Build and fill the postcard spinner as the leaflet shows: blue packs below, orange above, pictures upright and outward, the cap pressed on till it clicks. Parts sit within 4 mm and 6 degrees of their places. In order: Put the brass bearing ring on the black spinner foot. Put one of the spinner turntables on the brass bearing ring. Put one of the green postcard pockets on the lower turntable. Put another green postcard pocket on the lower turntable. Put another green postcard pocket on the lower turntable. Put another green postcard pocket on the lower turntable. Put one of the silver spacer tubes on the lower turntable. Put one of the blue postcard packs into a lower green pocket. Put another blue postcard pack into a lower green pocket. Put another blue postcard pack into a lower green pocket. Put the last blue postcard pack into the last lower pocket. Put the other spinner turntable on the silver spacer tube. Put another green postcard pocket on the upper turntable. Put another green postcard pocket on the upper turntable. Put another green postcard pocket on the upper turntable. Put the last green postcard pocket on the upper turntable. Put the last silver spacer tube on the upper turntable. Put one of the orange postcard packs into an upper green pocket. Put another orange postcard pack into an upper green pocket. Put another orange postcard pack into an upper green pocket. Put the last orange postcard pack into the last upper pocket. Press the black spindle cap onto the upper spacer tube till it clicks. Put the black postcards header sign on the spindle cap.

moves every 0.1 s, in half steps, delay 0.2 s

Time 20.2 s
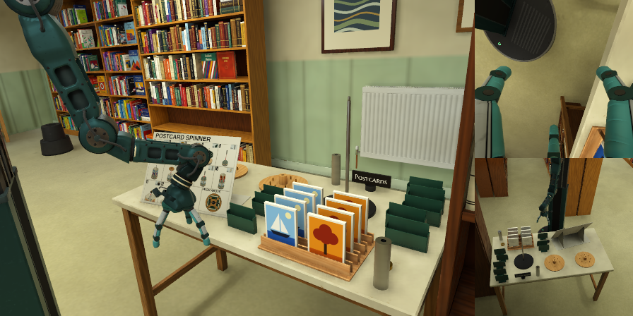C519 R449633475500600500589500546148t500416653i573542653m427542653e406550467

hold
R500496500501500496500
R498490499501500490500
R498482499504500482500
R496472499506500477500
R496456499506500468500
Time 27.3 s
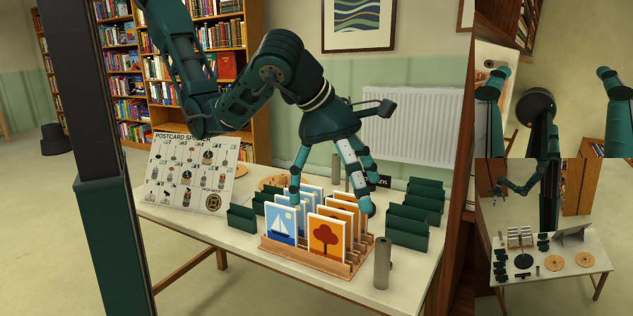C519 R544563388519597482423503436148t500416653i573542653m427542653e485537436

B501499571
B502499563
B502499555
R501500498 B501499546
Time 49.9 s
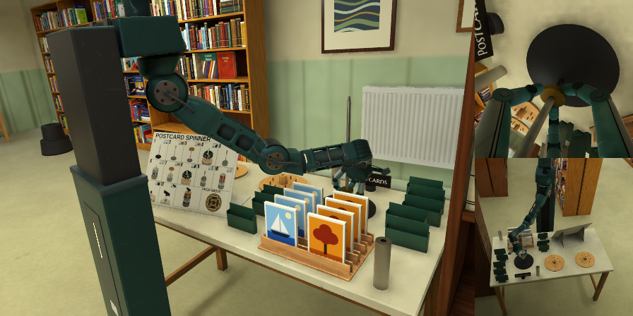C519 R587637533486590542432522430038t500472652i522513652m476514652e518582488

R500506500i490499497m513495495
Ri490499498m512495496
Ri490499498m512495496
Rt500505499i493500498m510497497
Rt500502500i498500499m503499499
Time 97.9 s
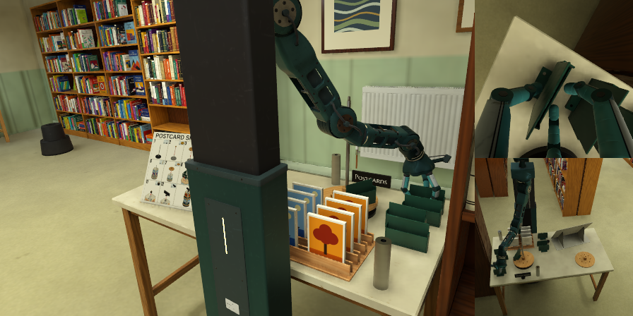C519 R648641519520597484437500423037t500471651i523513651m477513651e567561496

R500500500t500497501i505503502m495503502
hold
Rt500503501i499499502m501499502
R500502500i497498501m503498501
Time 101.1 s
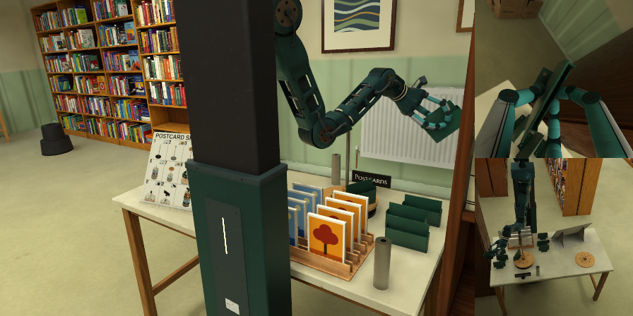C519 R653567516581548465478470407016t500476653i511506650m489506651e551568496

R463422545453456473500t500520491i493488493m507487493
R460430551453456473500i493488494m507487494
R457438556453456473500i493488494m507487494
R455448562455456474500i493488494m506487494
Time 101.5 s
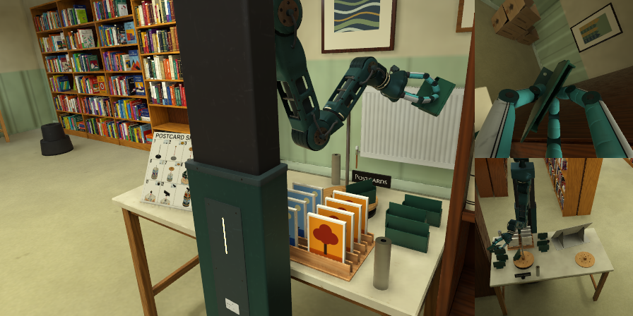C519 R646548525596521482497443418016t500476653i511506650m489506651e546570496

R450454566455456474500i494488494m506487494
R445462569456454473500i494488494m506487494
R439468569458454472500i494488494m506487494
R436474569458454472500i494488494m506487494
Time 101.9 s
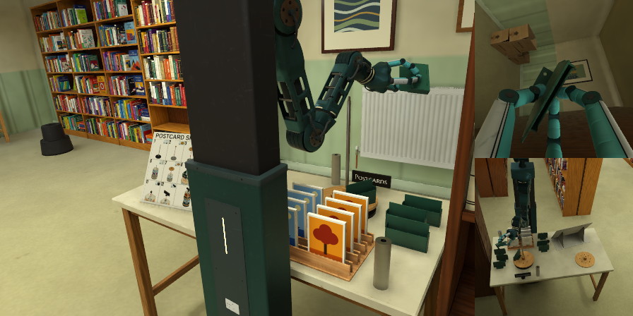C519 R636537539599500511506419442016t500476653i511506650m489506651e542570496

R431480569458454472500i495487494m506487494
R428488569459454470500i495487494m506487494
R423494568460454469500i495487494m505487494
R421502565460452469500i495487494m505487494
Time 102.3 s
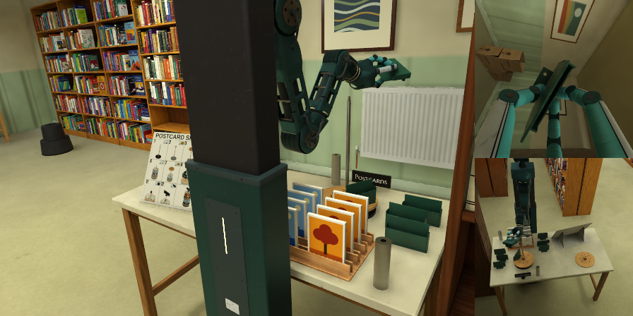C519 R620532557586488549501403476016t500476653i511507650m489506651e538571495

R418508559460452469500i495487495m505487495
R416516555459452467500i495487495m505487495
R415524551461454466500i495487495m505487495
R414532546462454467500t500520490i495487494m506487494
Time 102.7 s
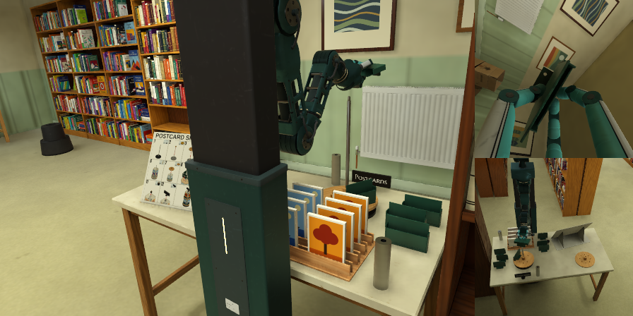C519 R604533569565489575485401499016t500476653i511507650m489506651e534572494

R415540539462454467500i495487494m506487494
R416546532461452466500i495487494m506487494
R421554525462454465500i495487495m506487495
R425562518462454465500i495487495m506487495
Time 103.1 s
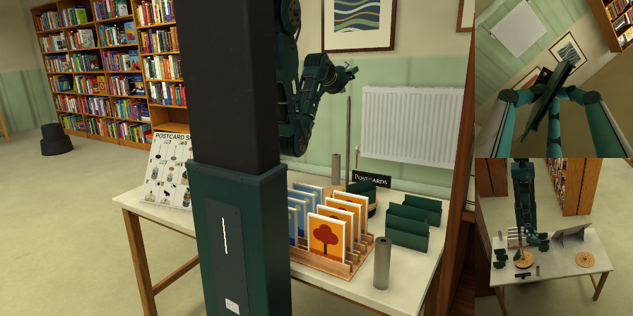C519 R585541579535501594459410517016t500477653i511507650m489506651e531573492

R429570511461456463500i495487495m506487495
R438574503459458465500t500521490i495487494m506487494
R445582493458458466500i495487495m506487494
R453588484458458466500i495487495m506487494
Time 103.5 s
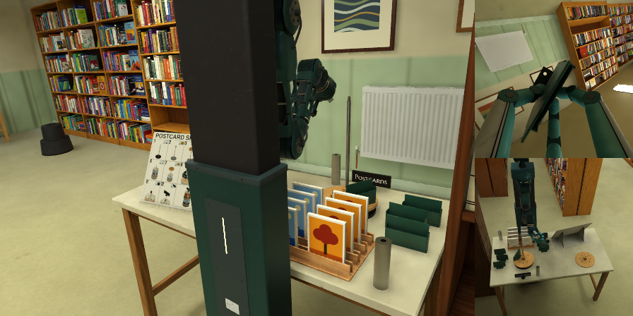C519 R569555583507524597431431522016t500477653i511507650m489506651e527573488

R462592476456460465500i495487495m506487494
R472592466453462465500i495487495m506487494
R482594456452464466500i495487495m506487494
R490594448451464467500i495487495m506487494
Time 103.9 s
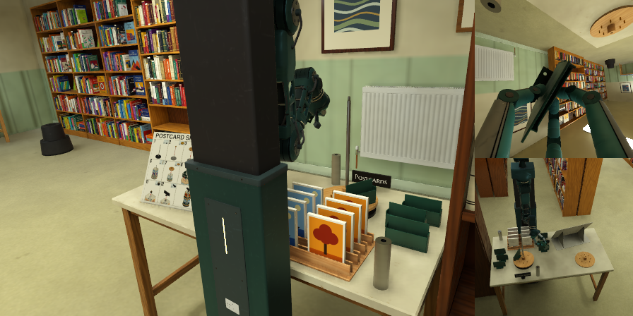C519 R559574578490554584411457516016t500477653i511507650m489506651e525573484

R497590441451464467500i495487495m506487494
R506586432449466469500i495487495m506487494
R512580424446468472500i495487495m506487494
R517574418445468473500i495487495m506487494
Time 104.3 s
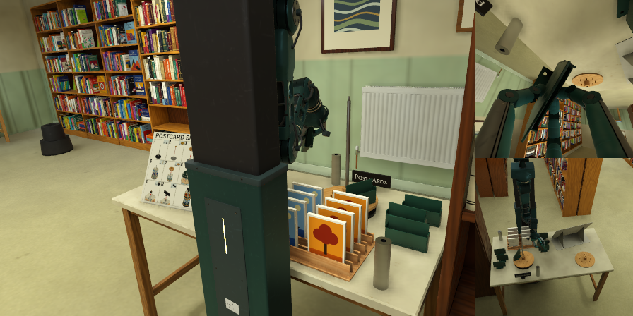C519 R558597564488585551401486500016t500477653i511507650m489506651e523573480

R520566415445468476500i495487495m506487494
R523560412443468477500i495487495m506487494
R526554410445470479500i496487495m506487494
R526550415448472481500i496487495m506487494
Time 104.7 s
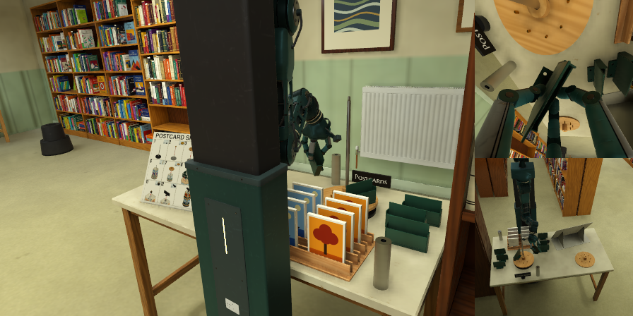C519 R561611548496599516402499482016t500477653i511507650m489506651e522573476

R521546428455478486500i496487495m506487494
R516538448468484490500i496487495m506487494
R510532470482490493500i496487495m506487494
R504524484492494497500i496487495m506487494
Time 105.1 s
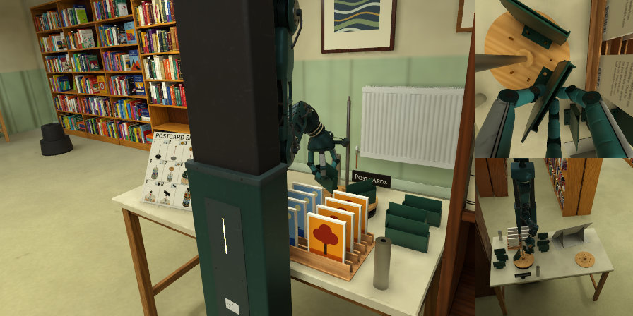C519 R567622529509597479407500463016t500477653i511507650m489506651e520573474

Ri496487495m506487494
Ri496487495m506487494
Ri496487495m506487494
Ri496487495m506487494
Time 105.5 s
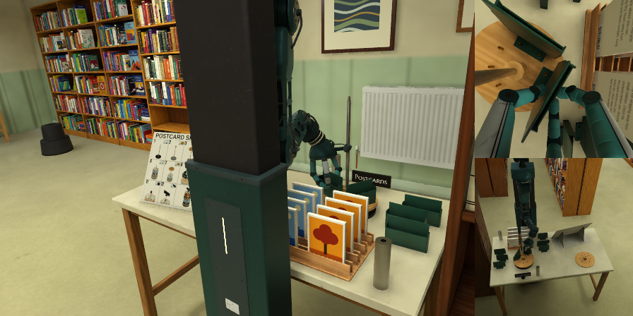C519 R567625527510596476408500460016t500477653i511507650m489506651e520573473

R499502501501502499500i496487495m506487494
R499506501503502494500i496487495m506487494
R499510501504502493500i496487495m506487494
R499510501504502496500i496487495m506487494
R500512500i496487495m506487494
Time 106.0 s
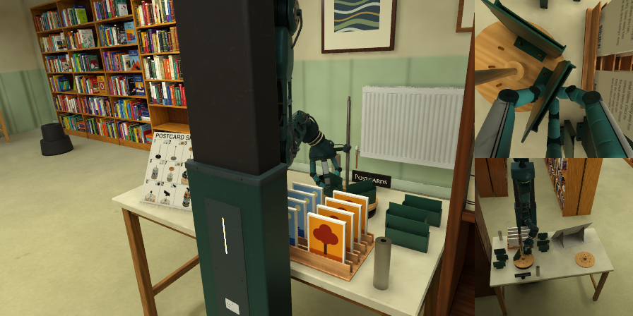C519 R567626527513597477408503461016t500477653i511507650m489506651e520573472

R500512500i496487495m506487494
R500512500i496487495m506487494
R500510500i496487495m506487494
R500512500i496487495m506487494
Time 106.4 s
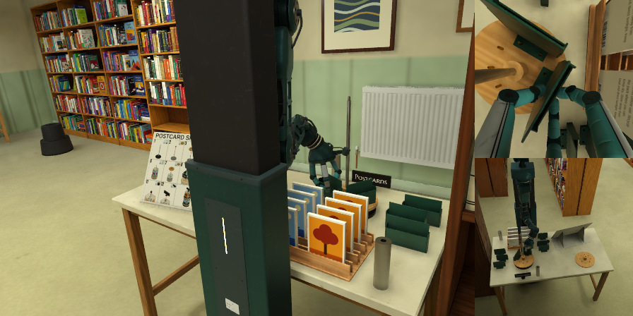C519 R567628527513597478408504462016t500477653i511507650m489506651e520573471

R500510500i496487495m506487494
R500510500i496487495m506487494
R500508500i496487495m506487494
R500506500i496487495m506487494
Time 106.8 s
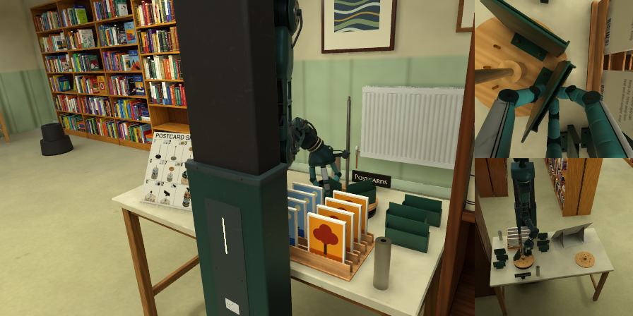C519 R567631527513597478408504462016t500477653i511507650m489506651e520573471

Ri496487495m506487494
Ri495487495m506487494
Ri495487495m506487494
Rt500512495i497494497m504494497
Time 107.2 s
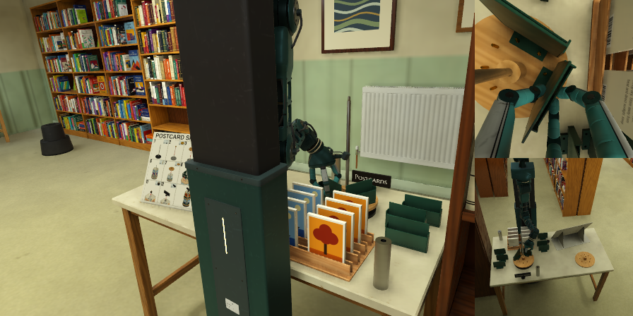C519 R567632527514597478408504462017t500476653i512507650m489507651e520573471

R500500500t500501500i500499500m500499500
Rt500499500i501500500m499500500
R500500500500500500500t500499500i501501500m499501500
Rt500499500i502501500m498501500
Rt500498499i503502500m497502500
Rt500493499i511507501m488507500
Rt500489499i517510501m482510500
Rt500493500i513507502m486508501
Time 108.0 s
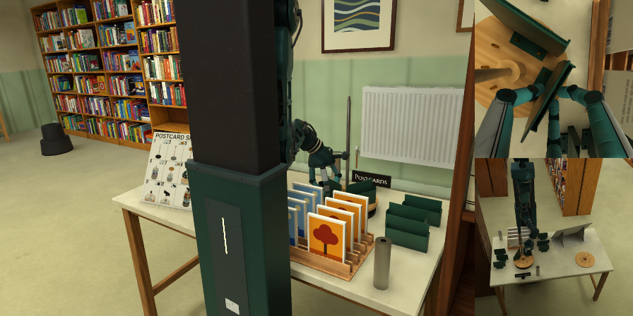C519 R567632527514597478408505462026t500472653i516509651m485509651e520573471

Rt500499500i507504501m493504501
R500490500t500503500
R500474500t500503500
R500454500
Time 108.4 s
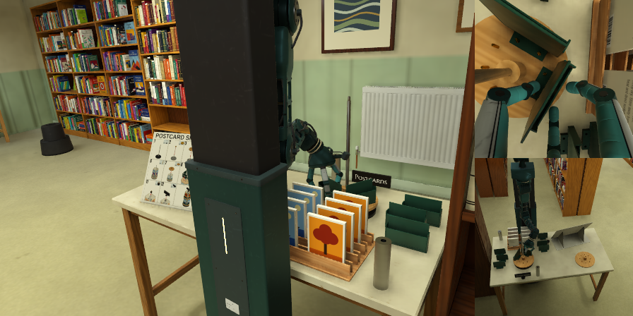C519 R567631527514597478408505462049t500466652i528516652m472516652e520573471

R500432500
R500416500
R500410500
R500416500
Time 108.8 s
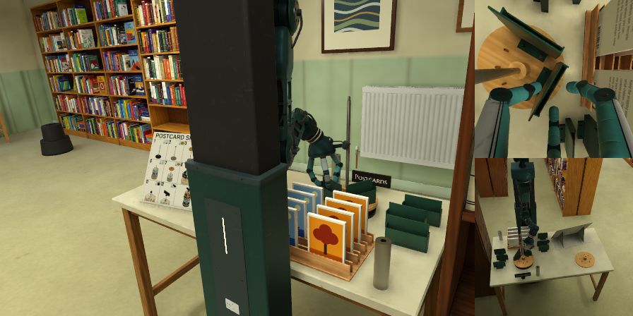C519 R567618527514597479408505462048t500468652i528516652m472516652e520573472

R500430500
R499454496499504501500
R496478484497510503500
R492496466497522506500
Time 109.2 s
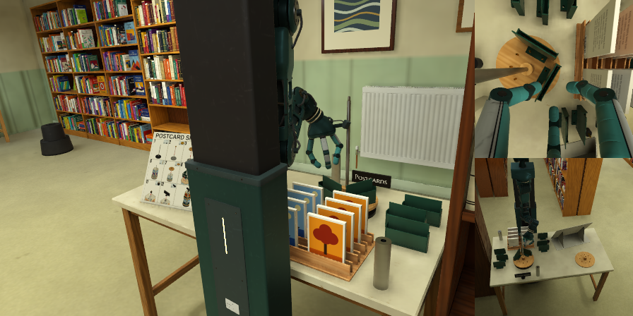C519 R567602526513597478407504464048t500468652i528516652m472516652e521573475

R486506449499536510500
R482510442501548513500
R476512442504558513500
R479512450510564510500
